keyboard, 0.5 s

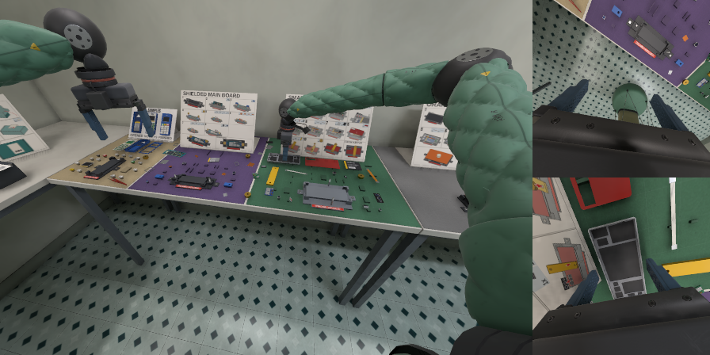R 97 443 759, 0 100 0, -17 0 -98, 84. L -385 208 461, 0 100 0, 98 0 17, 110. Base. Camera 486, 0 62 79, 100 0 0

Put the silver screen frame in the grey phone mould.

R> a1 f5 w1
